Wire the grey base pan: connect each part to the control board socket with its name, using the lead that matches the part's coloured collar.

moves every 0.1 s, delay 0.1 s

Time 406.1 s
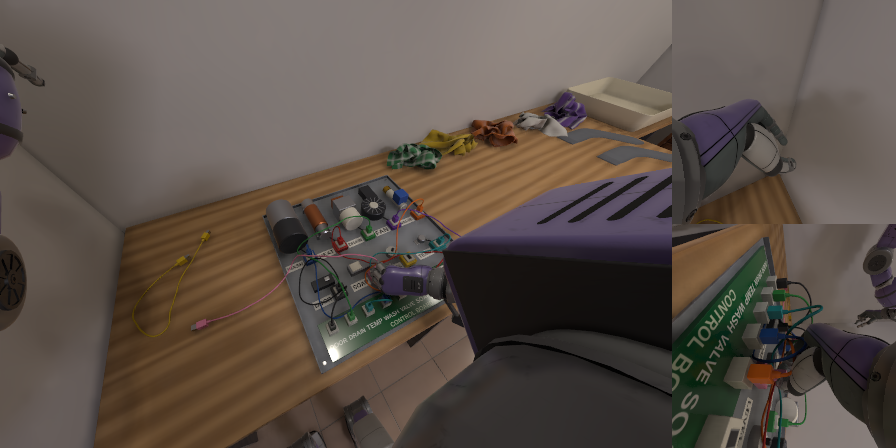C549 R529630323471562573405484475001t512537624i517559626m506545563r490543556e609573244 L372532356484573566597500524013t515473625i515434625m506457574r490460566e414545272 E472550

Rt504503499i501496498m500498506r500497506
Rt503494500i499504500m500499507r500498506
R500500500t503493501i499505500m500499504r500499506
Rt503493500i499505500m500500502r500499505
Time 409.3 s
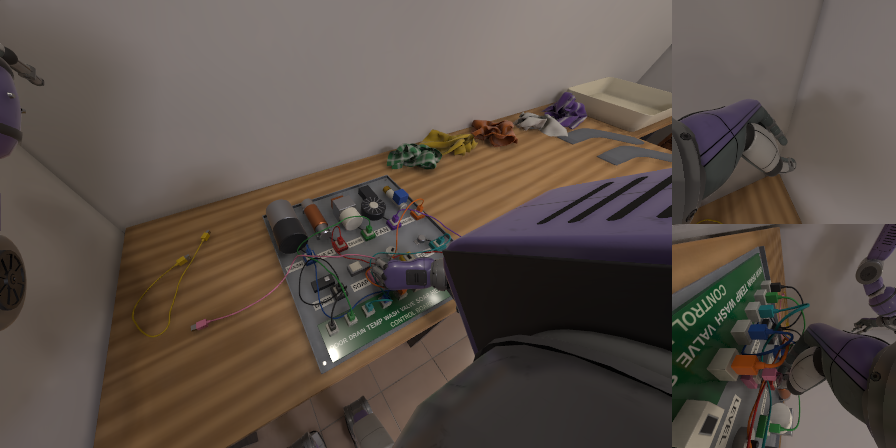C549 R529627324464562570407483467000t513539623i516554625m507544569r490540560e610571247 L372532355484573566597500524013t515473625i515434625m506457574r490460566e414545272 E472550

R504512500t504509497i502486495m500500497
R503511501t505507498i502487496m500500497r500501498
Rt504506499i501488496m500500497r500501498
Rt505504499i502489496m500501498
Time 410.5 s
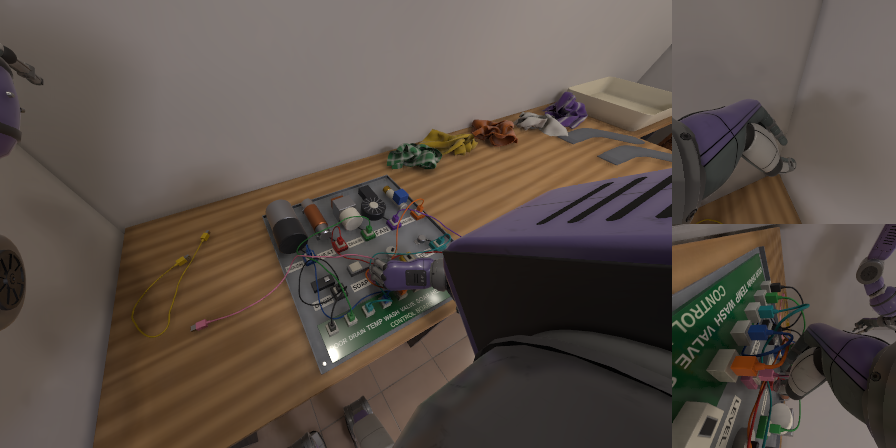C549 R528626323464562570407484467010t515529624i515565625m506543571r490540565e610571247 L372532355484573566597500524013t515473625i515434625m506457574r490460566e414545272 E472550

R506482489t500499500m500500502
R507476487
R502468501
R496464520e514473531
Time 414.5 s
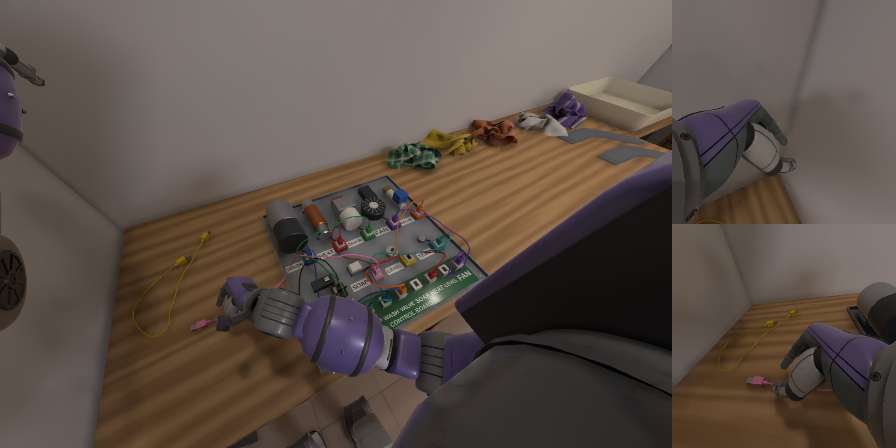C549 R434632298436573477466500594013t515527624i515567625m506543574r490540566e546607267 L372532356484573566597500524013t515473625i515434625m506457574r490460566e414545272 E472550

R475511492500493500500
R474514491500494500500
R480515492500495500500
R488512495
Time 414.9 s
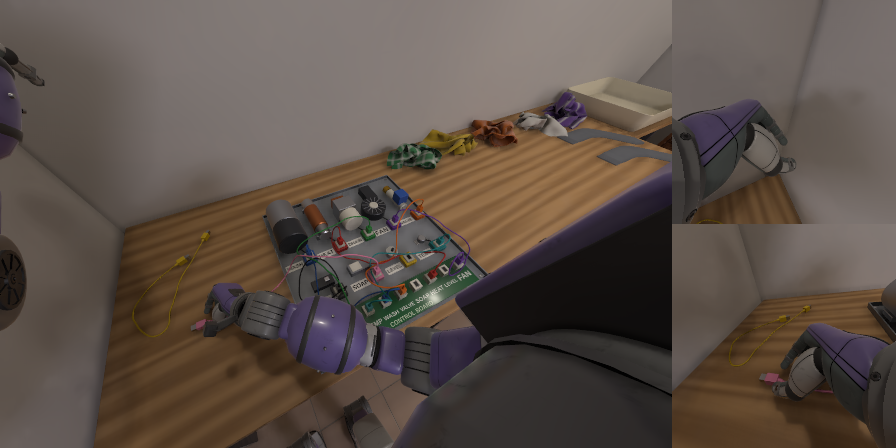C549 R426637295438573472459500591013t515527624i515567625m506543574r490540566e540607268 L372532356484573566597500524013t515473625i515434625m506457574r490460566e414545272 E472550

R494508497t500503500i500497500
R497505498t500505500i500495500
Rt500505500i500495500
Rt500504500i501495500
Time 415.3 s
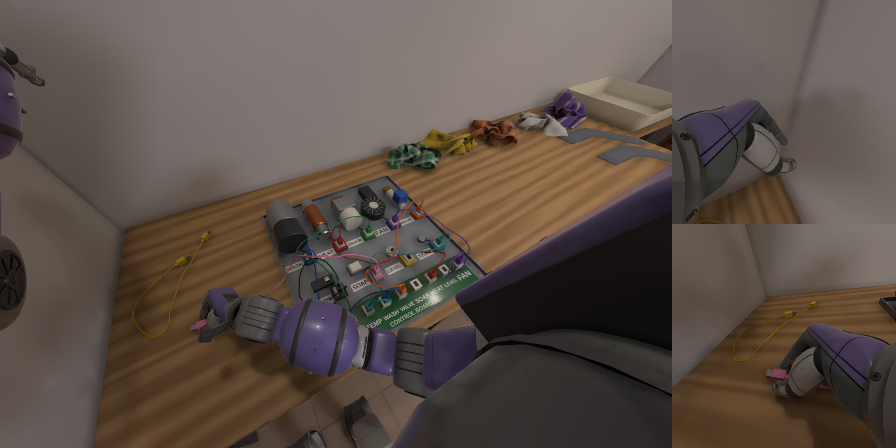C549 R423639294438573471457500590009t516530624i515564626m506543574r490540566e537607268 L372532356484573566597500524013t515473625i515434625m506457574r490460566e414545272 E472550

Rt499504500i500495500
Rt499505500i500495500
Rt499501499i500498499
Rt500506498i501494498m500500499r500501499
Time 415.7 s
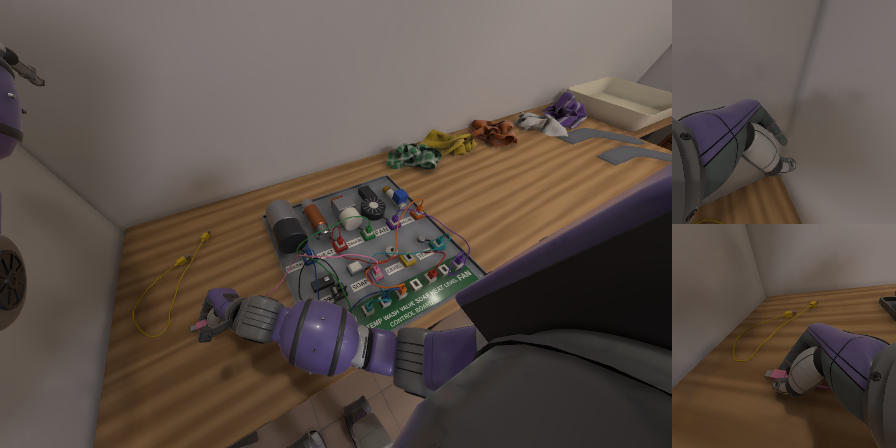C549 R423639294438573471457500590005t516532625i515560626m506543574r490540566e537607268 L372532356484573566597500524013t515473625i515434625m506457574r490460566e414545272 E472550

Rt500510496i502490496m500500497r500500497
Rt500512496i502489496
Rm500500497r500500497
Rt499508498i501493498m500500497r500500497
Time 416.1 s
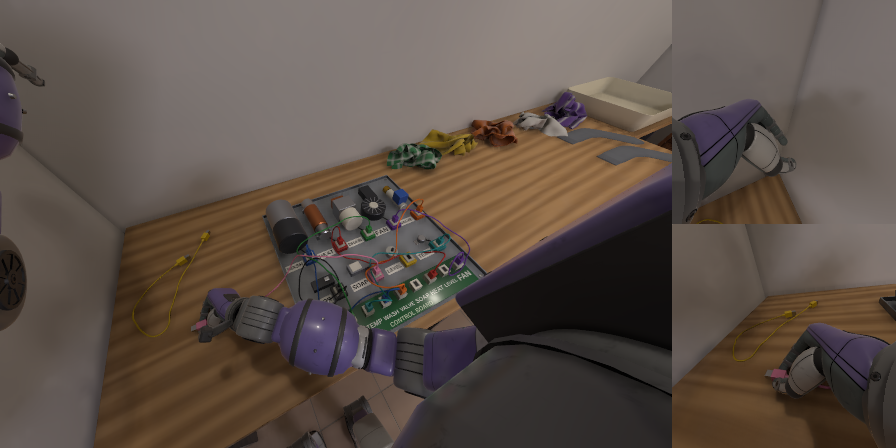C549 R423640294438573471457500590003t516533624i516559625m506544571r490540563e537607268 L372532356484573566597500524013t515473625i515434625m506457574r490460566e414545272 E472550

Rt499504499i501496499m500500497
Rm500500497r500501497
Rt499505499i500495499m500500497
R500499500
R501494500
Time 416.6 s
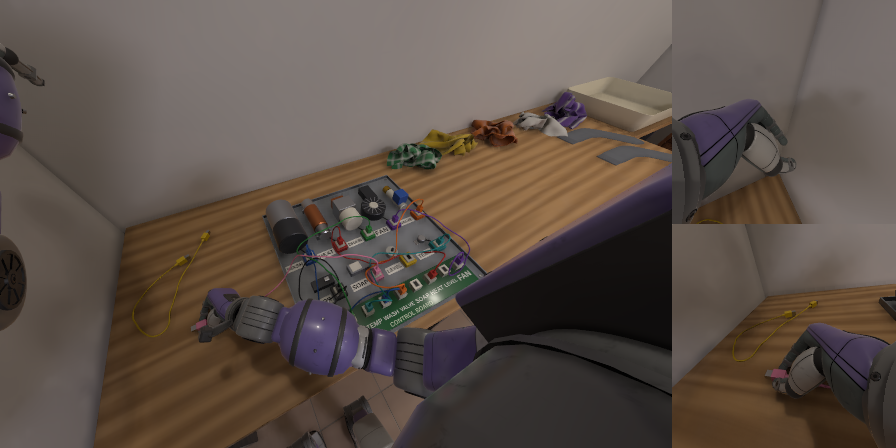C549 R423640294438573471457500590004t516532624i516560626m506544568r490541559e537607268 L372532356484573566597500524013t515473625i515434625m506457574r490460566e414545272 E472550

R503488501
R505478502
R507470504e505498510
R503461510e500496517
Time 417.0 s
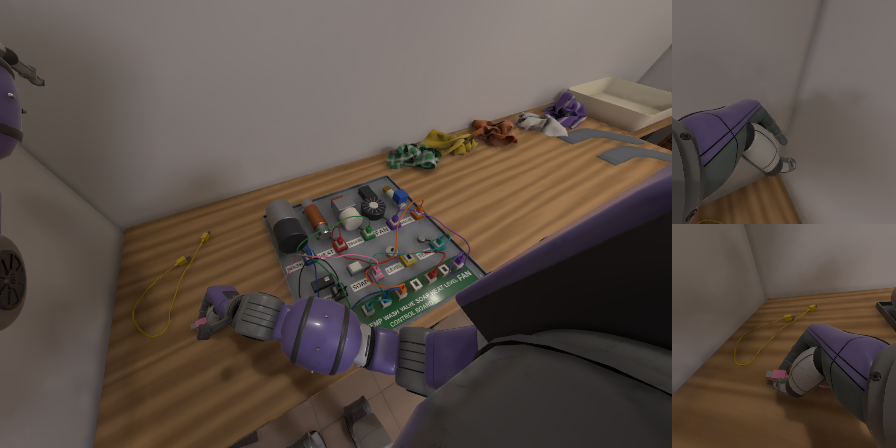C549 R424635294438573471457500591004t515532624i516559626m506544567r490541559e538607269 L372532356484573566597500524013t515473625i515434625m506457574r490460566e414545272 E472550

R500454517501499500500e494493526
R505449522506498500500e501489539
R513447523512496501500
R522454519520492502500
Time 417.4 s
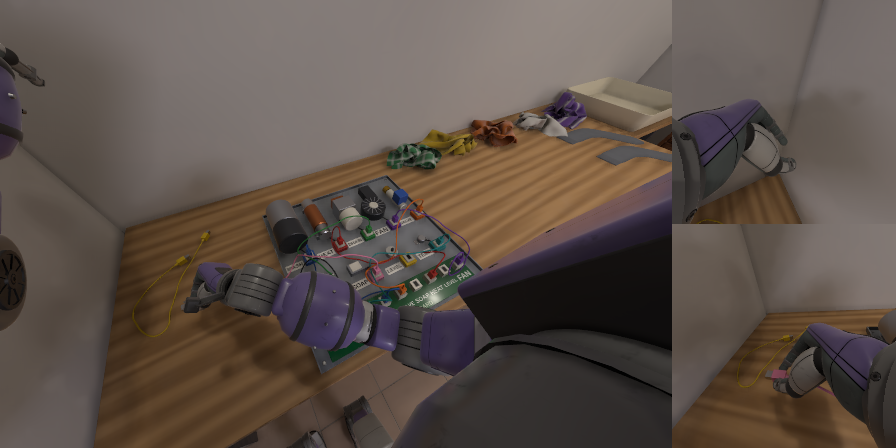C549 R426616301438574473457497590004t515532624i516559626m506544567r490541559e538604280 L372532356484573566597500524013t515473625i515434625m506457574r490460566e414545272 E472550

R527462515527489503500t501507498i501493497r500501500
R531470512531488503500t501508498i501492497m500501499r500501499
R532477509531487502500t501509497i501491497m500501498r500501498
R532483507530486501500t501511497m500500497r500501498
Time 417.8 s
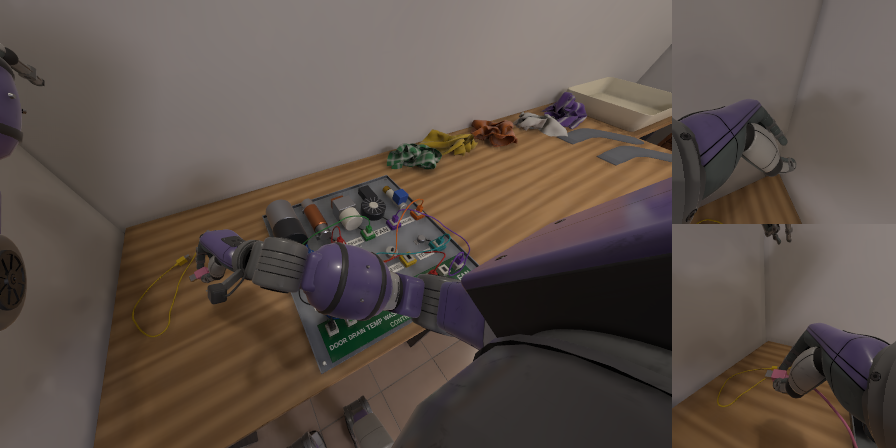C549 R436600308438578492446465576004t515532624i516559625m506544566r490542559e550599291 L372532356484573566597500524013t515473625i515434625m506457574r490460566e414545272 E472550

R533486506530485501500i502490497m500500497r500501498
R534489505529485501500t501511497i502489496
R536491505529485500500t501509498i502490497
R536493504529484500500t501511497i501489496
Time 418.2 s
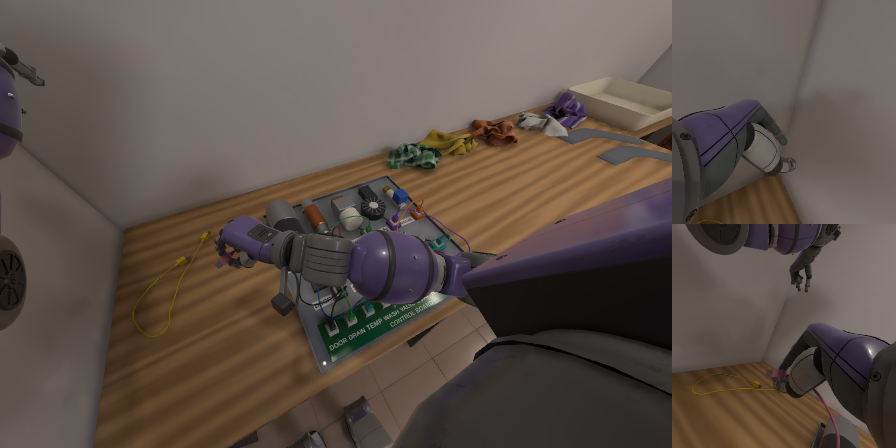C549 R450593311437576513434438542004t516533624i516559625m507545563r490543556e570590298 L372532356484573566597500524013t515473625i515434625m506457574r490460566e414545272 E472550

R536495504529484499500
R535497503527483499500
R537499503527482498500
R537500504527482498500
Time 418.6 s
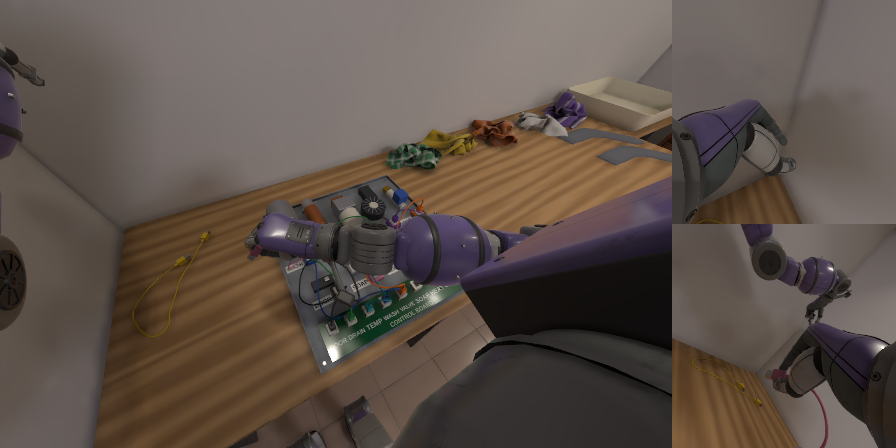C549 R465591314433568529428430498004t516533624i516559625m507545563r490543556e590574300 L372532356484573566597500524013t515473625i515434625m506457574r490460566e414545272 E472550

R539501504527481498500
R540502503526479497500
R541503503526478497500
R540505504524478497500
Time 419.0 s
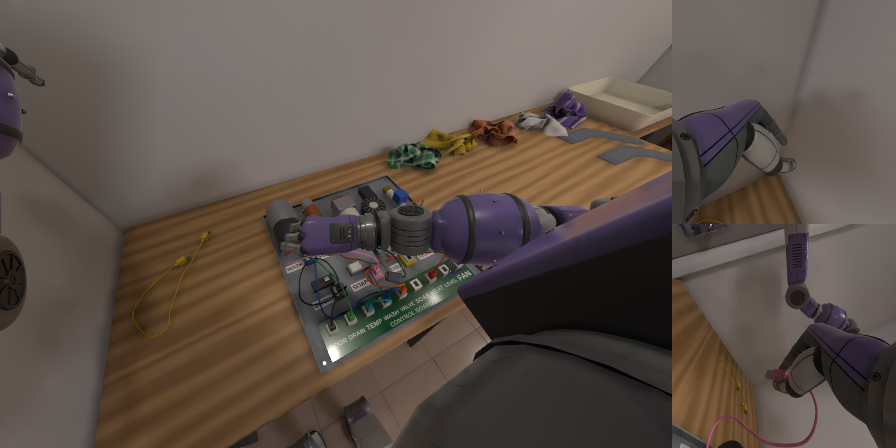C549 R481590315426558534433443453004t516533624i516559625m507545563r490543556e603558298 L372532356484573566597500524013t515473625i515434625m506457574r490460566e414545272 E472550

R542506504523477496500
R543507505522476496500
R544508505521475496500
R546510505519473495500
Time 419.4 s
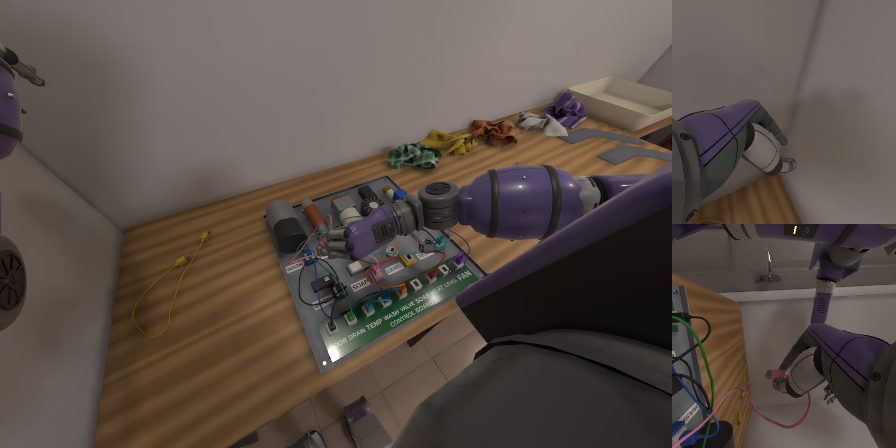C549 R498592316418551527453468418004t516533624i516559625m507545563r490543556e608543297 L372532356484573566597500524013t515473625i515434625m506457574r490460566e414545272 E472550

R548511505518472494500
R550514505516471494500
R551517505513470494500
R552521505509469493500
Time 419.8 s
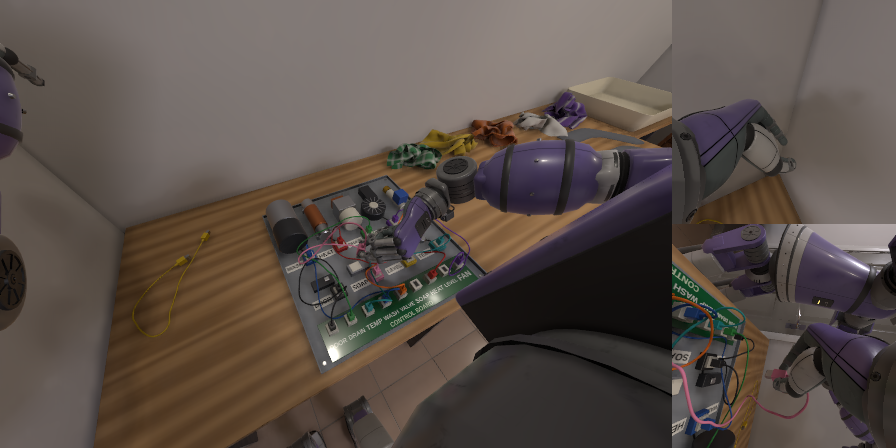C549 R518597317415553507489494401004t516533624i516559625m507545563r490543556e609537297 L372532356484573566597500524013t515473625i515434625m506457574r490460566e414545272 E472550

R553526504506470492500
R552533504502472491500
R548539503500475492500
R538541502499484494500
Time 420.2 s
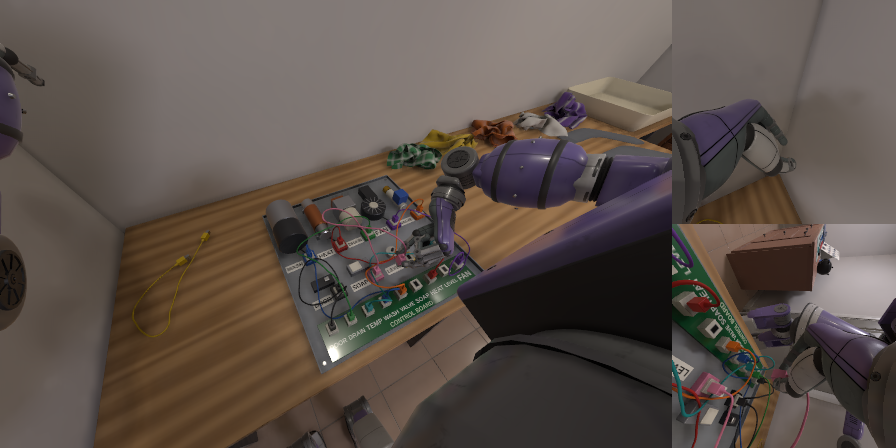C549 R541607317424561478530503405004t516533624i516559625m507545563r490543556e607545299 L372532356484573566597500524013t515473625i515434625m506457574r490460566e414545272 E472550

R525539500
R514534499
R506526499
R501514500
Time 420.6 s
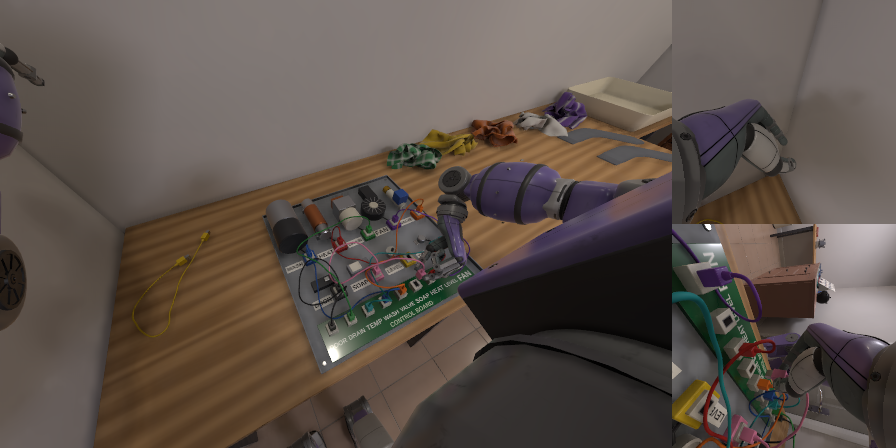C549 R554623317431564466544500410004t516533624i516559625m507545563r490543556e604554299 L372532356484573566597500524013t515473625i515434625m506457574r490460566e414545272 E472550

R499505500t502508498i501493498
R499501500t501505499i500496499m500500501r500500501
Rm500500502r500499502
Rm500500503
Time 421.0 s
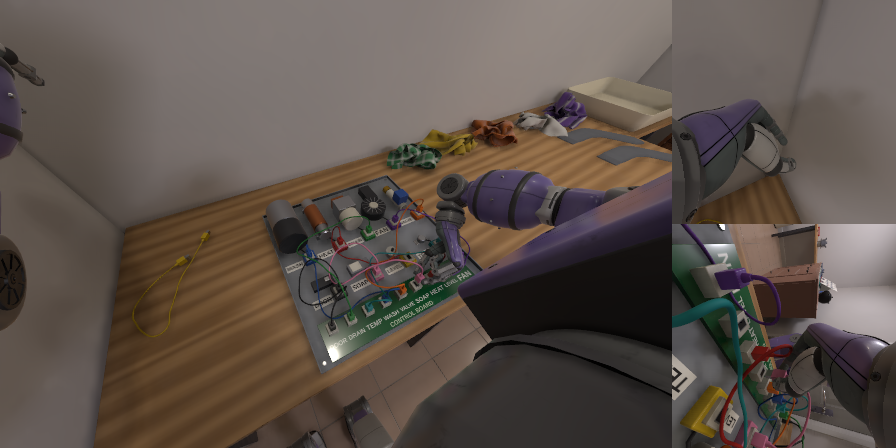C549 R554626317432565467544500410004t516533624i516559625m507545563r490543556e603556299 L372532356484573566597500524013t515473625i515434625m506457574r490460566e414545272 E472550

R500501500r500499502
R500503500499500500500
R500504500
R499504500499500500500
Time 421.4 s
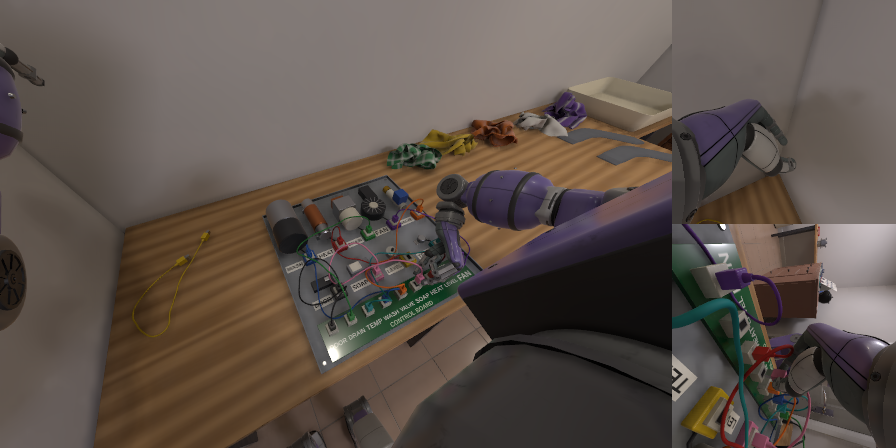C549 R554627317432565467544500410005t516532625i516560626m507545566r490542559e602557299 L372532356484573566597500524013t515473625i515434625m506457574r490460566e414545272 E472550

R500504500
R500505500500502500500
R500504500
hold
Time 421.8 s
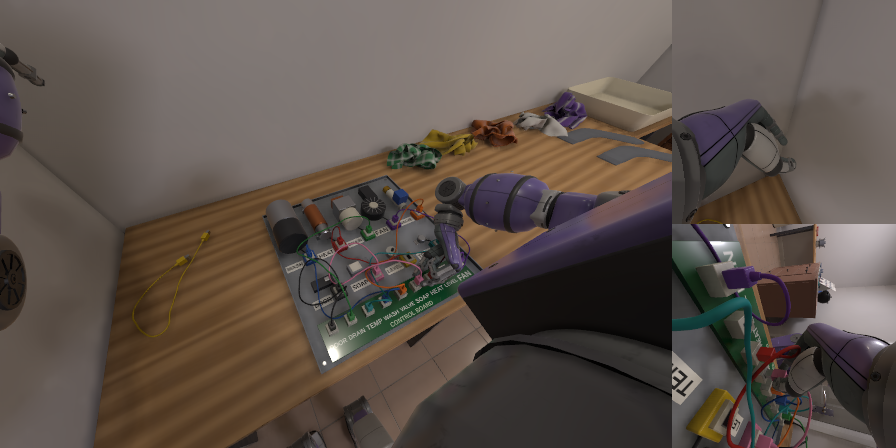C549 R554629317431564467543499410004t516533624i516560626m507545566r490542559e602558299 L372532356484573566597500524013t515473625i515434625m506457574r490460566e414545272 E472550

Rt501506498i501494498
Rt501507498i501493498
Rt502508497i502491497m500500499r500500499
R500502499500501500500t502512496i502488496m500500498r500501498
R500503500500503500500t502515495i502485494
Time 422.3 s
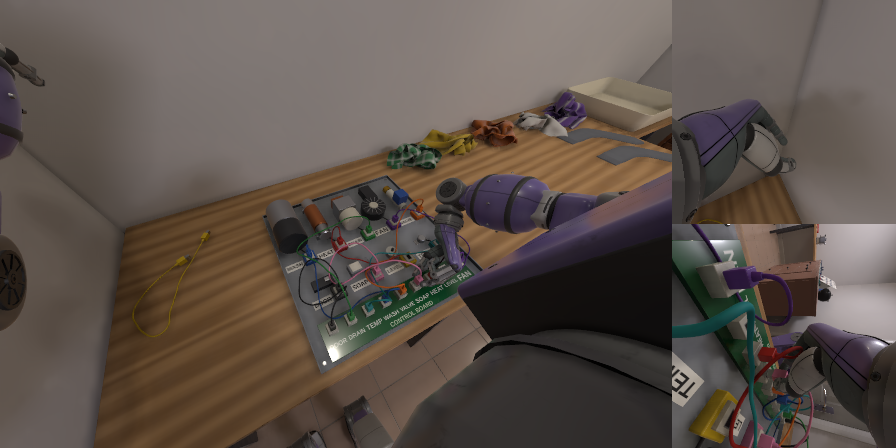C549 R554629317431564467542499409004t516533624i516559625m507545565r490542558e602559299 L372532356484573566597500524013t515473625i515434625m506457574r490460566e414545272 E472550

R500505500500504500500i502485495m500500498r500501498
R500506501500505500500
R499506501500504499500t502515496
R499507501
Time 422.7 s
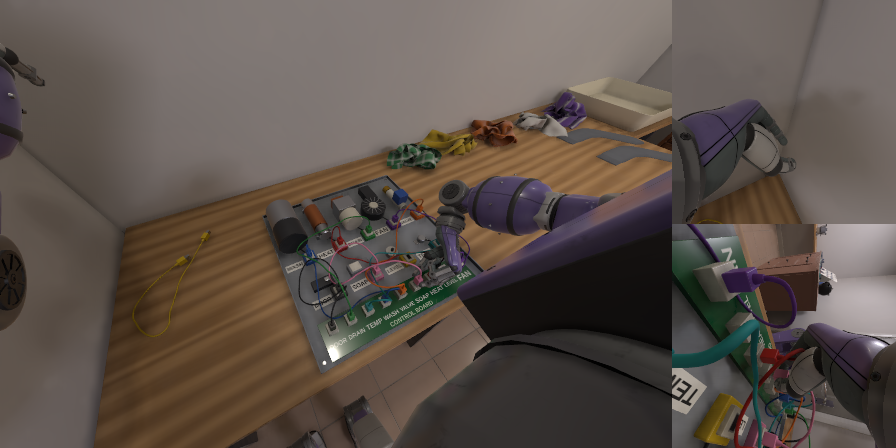C549 R554630317429564471537499407003t514534623i516560625m507545563r490543556e602558299 L372532356484573566597500524013t515473625i515434625m506457574r490460566e414545272 E472550

R499507501500501500500
R499505501i503483494
hold
hold
R499501499t504517494i503480492
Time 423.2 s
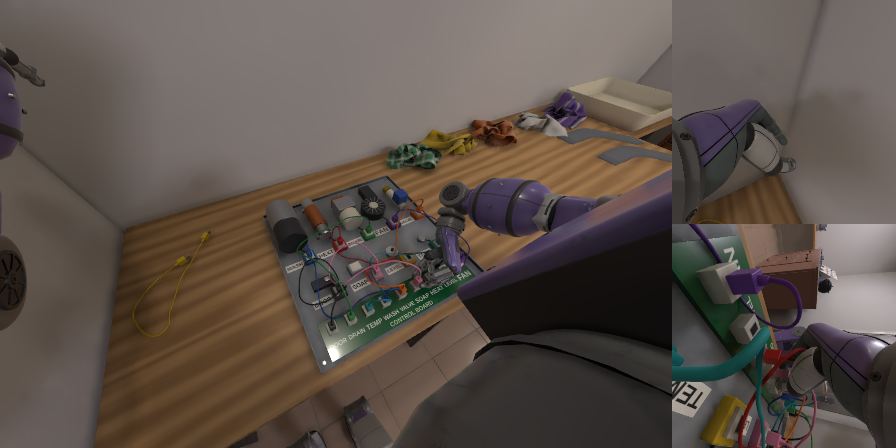C549 R554631317429564472536498407002t512535624i515560626m507545563r490543556e602559299 L372532356484573566597500524013t515473625i515434625m506457574r490460566e414545272 E472550

R499499498t505520492i505476490
R499499498t504515495i503483494m500500502r500499502
Rt503504499i501495498m500500504r500499505
Rt502496501i500504500m500499509r501496508
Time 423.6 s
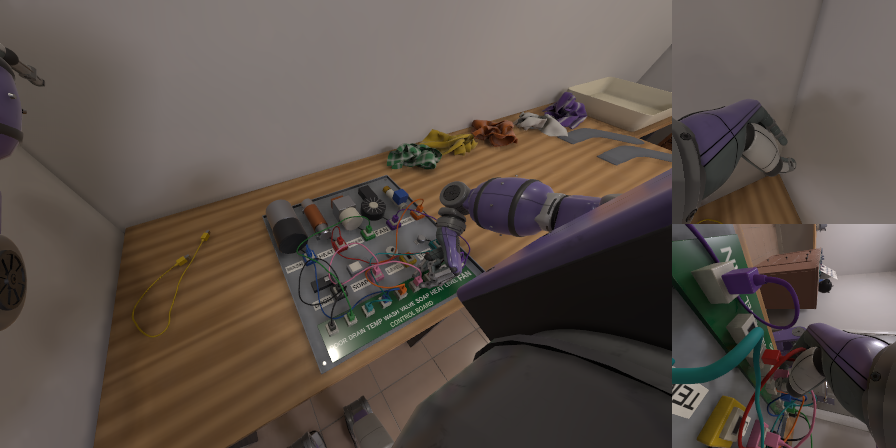C549 R554631317429564472536498407003t513534624i515559625m507545563r490543556e603558298 L372532356484573566597500524013t515473625i515434625m506457574r490460566e414545272 E472550

Rt502495501i500505500r500498507
R500500500t501495500i499505500r500499505
Rm499500502
Rt500499500i499500500m499500502
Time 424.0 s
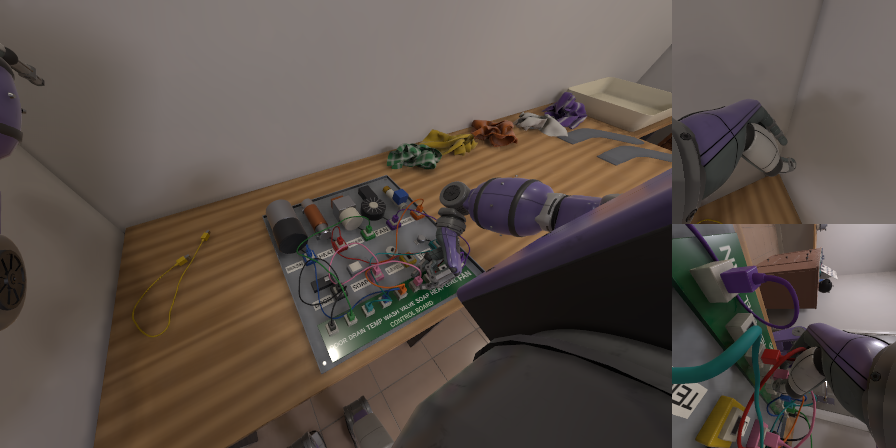C549 R554631317429564472535498407009t515530625i516564625m507543572r490540565e603558298 L372532356484573566597500524013t515473625i515434625m506457574r490460566e414545272 E472550

R500499500
R499493500500495500500t500501500i500499500
R498487501500491500500m500500501
R498487501500493500500
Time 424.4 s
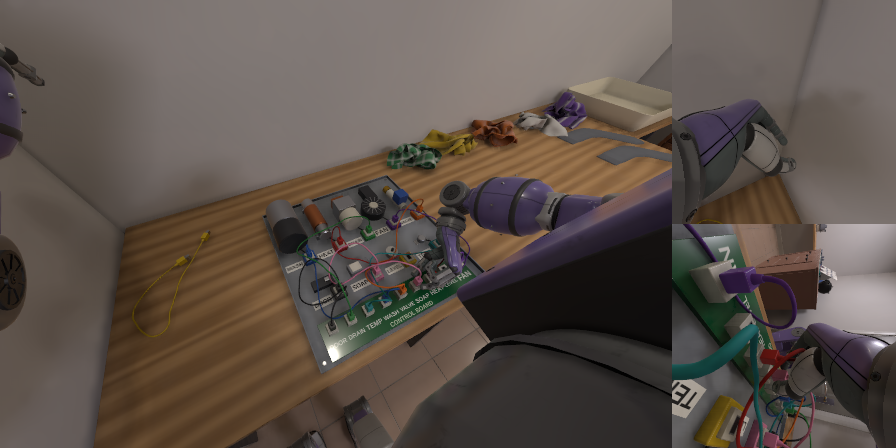C549 R554629317429564470538498407010t515529625i515565625m506543574r490540566e603558299 L372532356484573566597500524013t515473625i515434625m506457574r490460566e414545272 E472550

R499491500
hold
hold
R500500500
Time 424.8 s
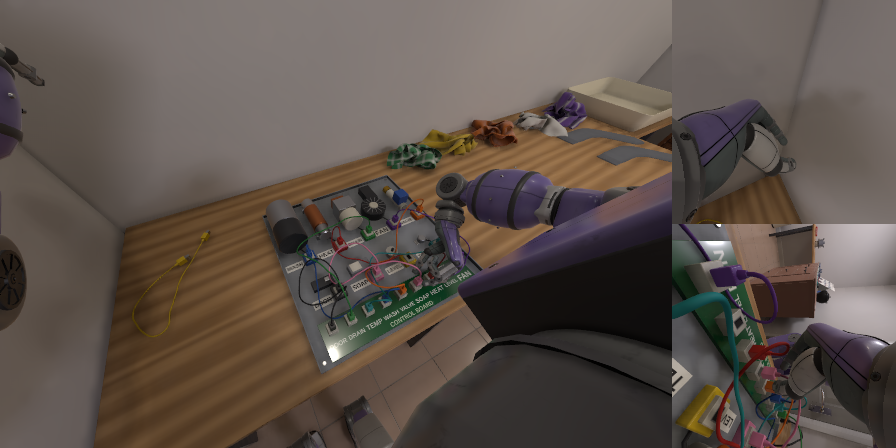C549 R554625317432564466543499410010t515529624i515564625m506543574r490540566e603557299 L372532356484573566597500524013t515473625i515434625m506457574r490460566e414545272 E472550

Rt500505500i501495500
hold
Ri500495500
Rt500504500i500495500
Rt500504500
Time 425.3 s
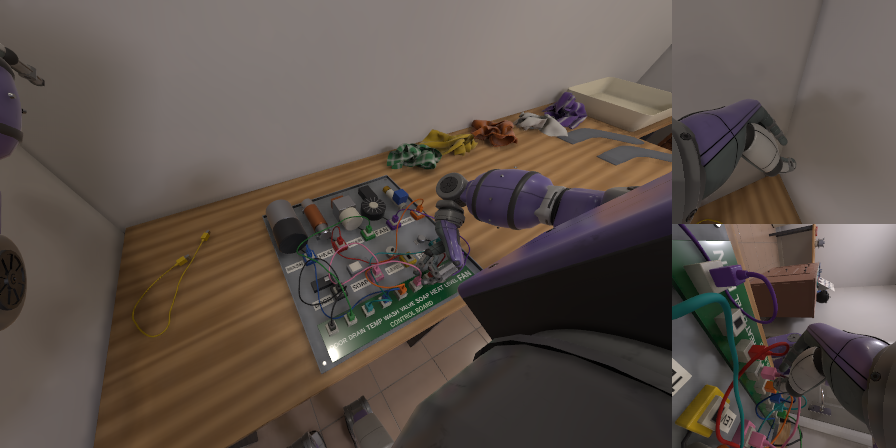C549 R554625317431564466543498410003t515534624i516560625m506543574r490540566e603557299 L372532356484573566597500524013t515473625i515434625m506457574r490460566e414545272 E472550

Rt500506498i501494498m500500499
Rt500501500i500499500m500501500
Rt500504499i501495499
Rt501511496i502488496m500500497r500500498
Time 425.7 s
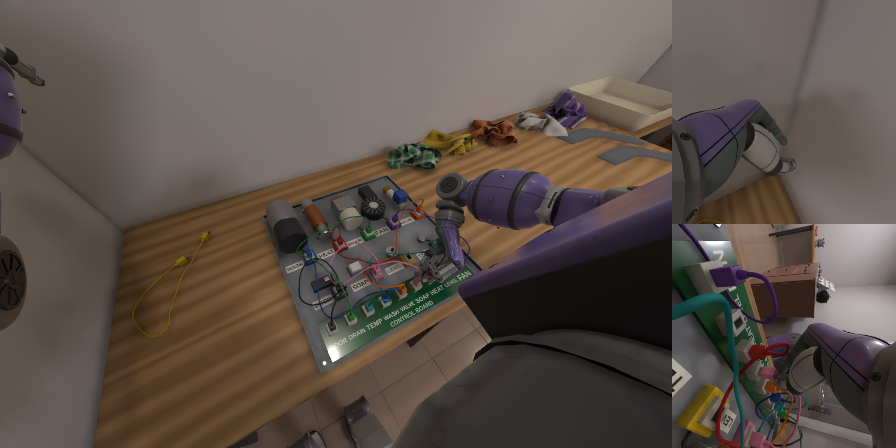C549 R554625317431564466543498410000t515537624i516556625m506544574r490540566e603557299 L372532356484573566597500524013t515473625i515434625m506457574r490460566e414545272 E472550

Rt502520492i504480491r500500497
R500502500t502519493
R499505501t502516494i503484493m500500497r500500497
R499508502t502514495i503486494m500500497r500500497
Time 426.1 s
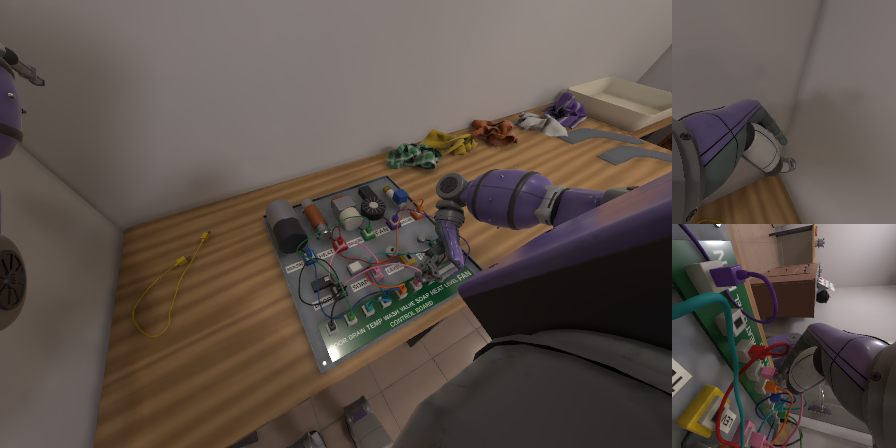C549 R554625317431564466543498410000t515539624i516554625m506544571r490540563e603557299 L372532356484573566597500524013t515473625i515434625m506457574r490460566e414545272 E472550

R500511503t502512496i503487495m500500497
R500512503t502511496i502488495m500500497r500501497
R499513503t504509497i502488496m500500497
R499514502i502488496m500500497r500501497
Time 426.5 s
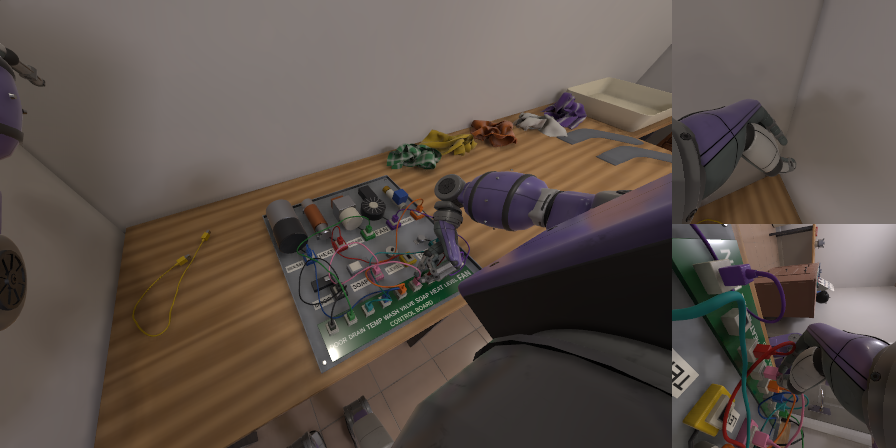C549 R554627318431564465544498410000t512540623i517556625m506544568r490541560e601559300 L372532356484573566597500524013t515473625i515434625m506457574r490460566e414545273 E472550

Rm500500497
Rm500500497r500501498
Rm500501498
Rt503506498m500501498r500501499
R498505500t504505498i502489496m500501500
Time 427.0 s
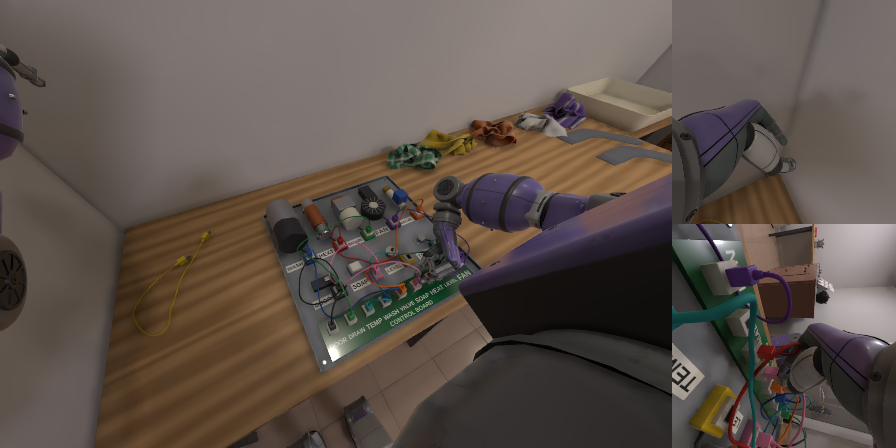C549 R554628318431564465544498410000t512541623i516557626m506544564r490542556e600560301 L372532356484573566597500524013t515473625i515434625m506457574r490460566e414545273 E472550

R499497498t503497500i501497498m500501503r500499504
R499494497t502489501i499506499m500499506r500497507
R500494498t501488501i499510500m500498509r500499506
R502494500t500489502i498512501r500499506
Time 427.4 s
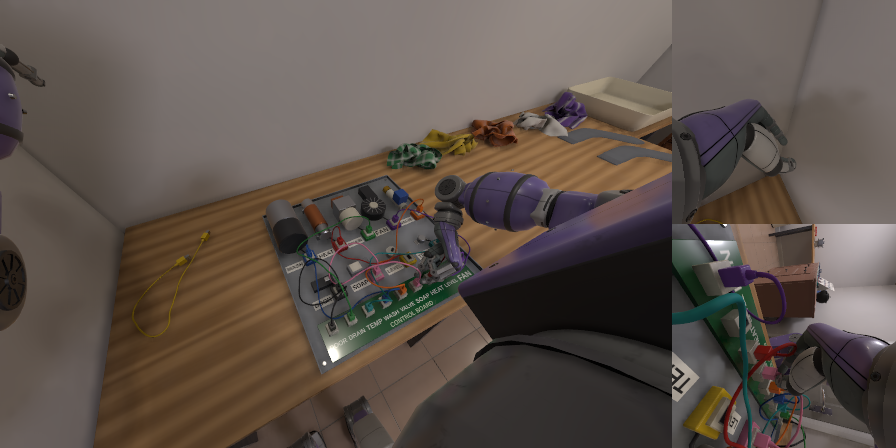C549 R553627316432564466543498410000t515537623i516557625m506545566r490541560e602558299 L372532356484573566597500524013t515473625i515434625m506457574r490460566e414545272 E472550

R504493502t500495501i499506501m500500505r500500504
R508486504
R514478507m500500502
R514468509500501500500 L500504499500499500500
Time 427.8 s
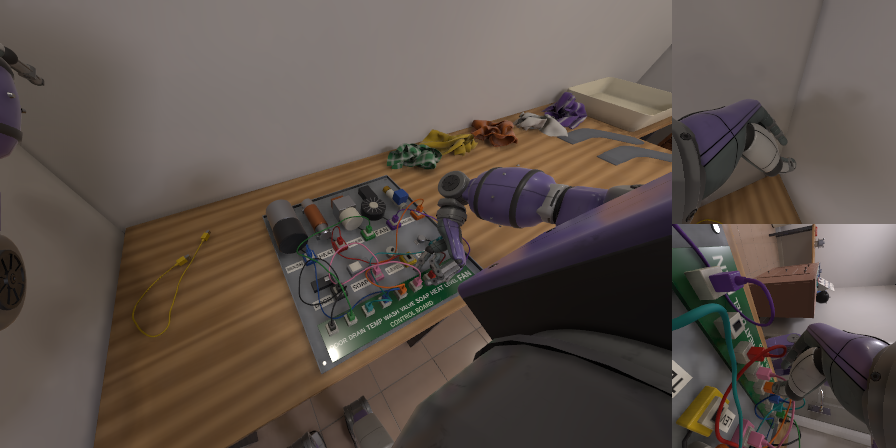C549 R555623317431564466543499410013t515527625i515567626m506544573r490540566e603555299 L372532356484573566597500524013t515473625i515434625m506457574r490460566e414545272 E472550

R508459512501504500500 L500511497500497500500
R499455518502512499500 L500524493500495500500
R493454528502522498500 L500541489500493500500
R489461534501529499500 L500552486500491500500
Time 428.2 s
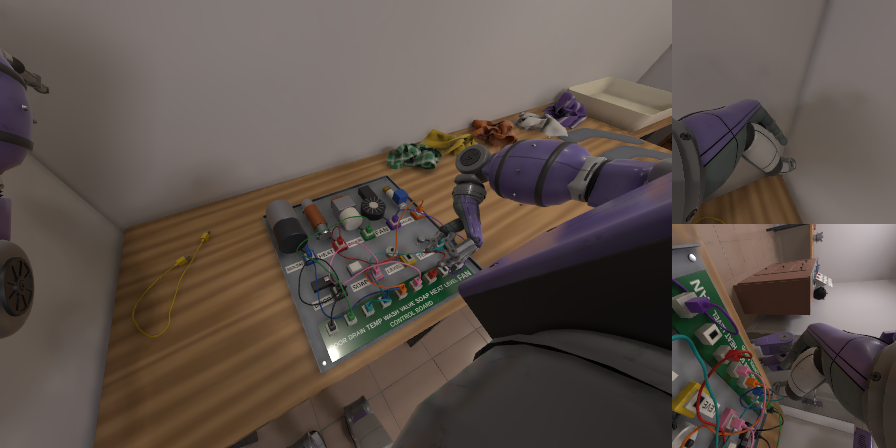C549 R558608323430565473536500407013t515527625i515567626m506543574r490540566e607544299 L372537354481573565596500528013t515473625i515434625m506457574r490460566e414549271 E472550

R486470537501532500500 L500556485500491500500e501538482
R487481533500531501500 L500550486500492500500e501532483
R489488527500527502500 L500542488500493500500e502525486
R492494519499522502500 L500530492500495500500
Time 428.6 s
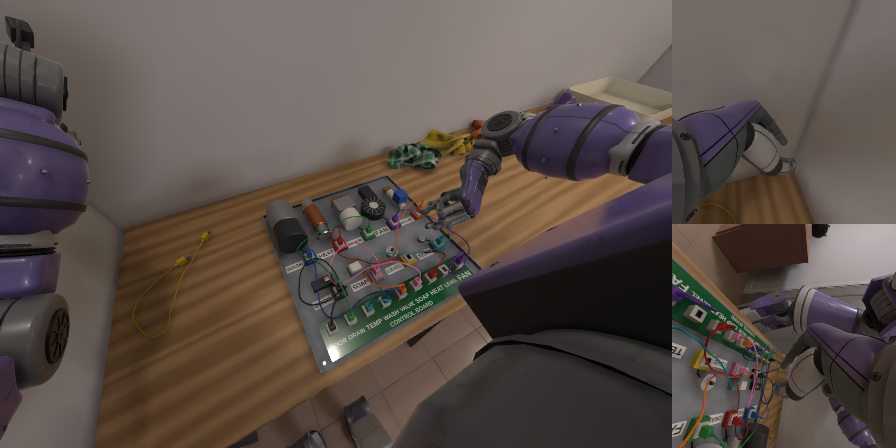C549 R553594339426567505494501400013t515527625i515567626m506543574r490540566e609534298 L372558348473573563592500539013t515473625i515434625m506457574r490460566e414564265 E472550

R494497512499517502500 L500518495500496500500
R497499505499511502500 L500509498
L501504499
hold
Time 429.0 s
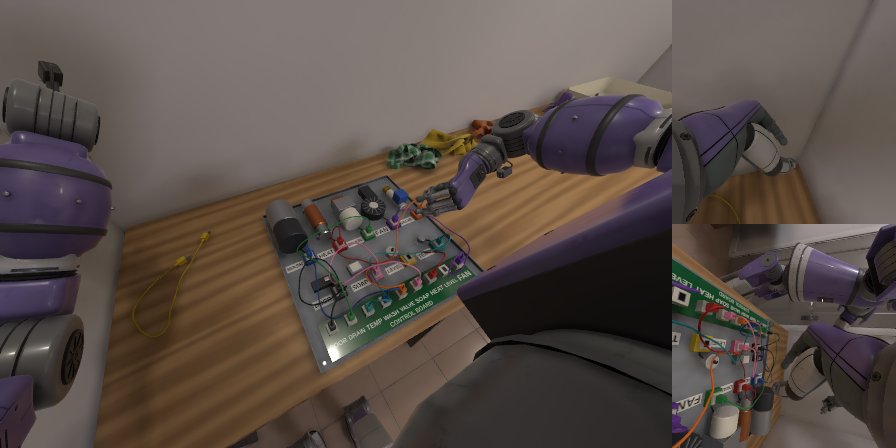C549 R550592345427565523469499405013t515527625i515567626m506543574r490540566e610528296 L372567345469573561590500545013t515473625i515434625m506457574r490460566e416569262 E472550

hold
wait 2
B500500499
B498498493
B496495480
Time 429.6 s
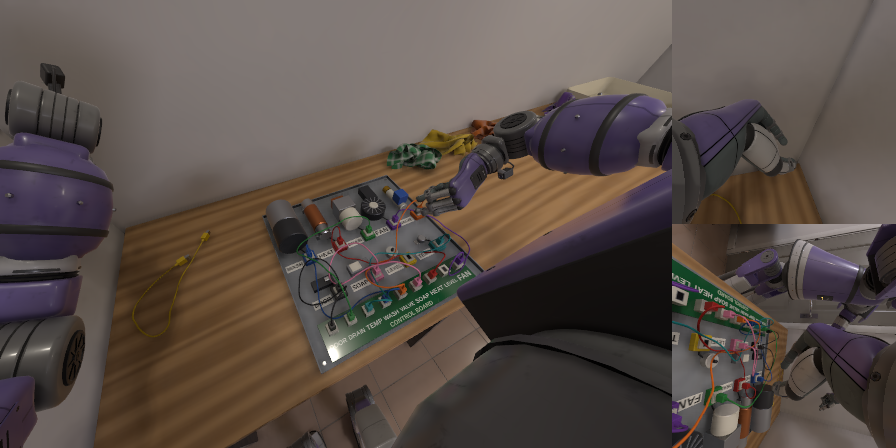C549 R550592345427565524468499405013t515527625i515567626m506543574r490540566e610528296 L372567345469573561590500545013t515473625i515434625m506457574r490460566e416570262 E472550

B493491465
B490488451
L502499500500499500500 B488485439
B486483431
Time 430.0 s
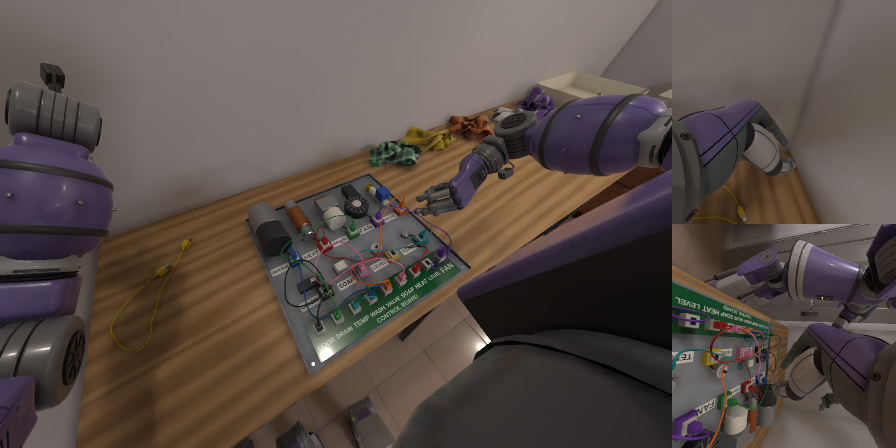C549 R551592345427565524468499405013t515527625i515567626m506543574r490540566e611528296 L372568345470573561590500544013t515473625i515434625m506457574r490460566e416570262 E472550

B485482425
B484481423
B485482425
B485483429
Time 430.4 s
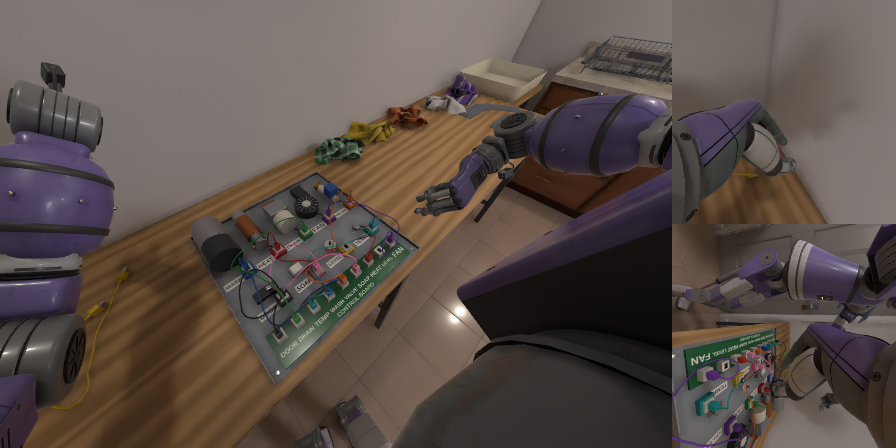C549 R550592345427564524468499405013t515527625i515567626m506543574r490540566e610528296 L372567345469573561589500545013t515473625i515434625m506457574r490460566e416569262 E472550

B487484434
B489486445
B491489457
B494493473
